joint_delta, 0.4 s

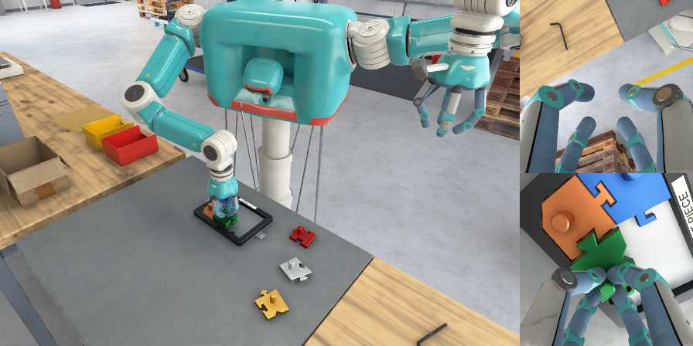R joints 59 15 -77 88 60 -84 0, 361 -3 48, -1 1 -100, 10 99 0, 7, tips 0 -10 123, 10 0 123, 0 11 123, -11 0 122. L joints 60 101 -38 110 -69 104 -60, 349 459 416, 0 0 -100, 0 -100 0, 35, tips 0 24 123, 24 0 123, 0 -24 123, -24 0 123. Torso joints 598. Base. Camera 976 395 680, -75 -35 -57, -43 90 0

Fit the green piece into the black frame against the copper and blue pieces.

R493496494487493509494493t500518488i472500480m499473481r526500481 L500500500500500500500501t500501500i500500500m500500500r500500500 B500500500
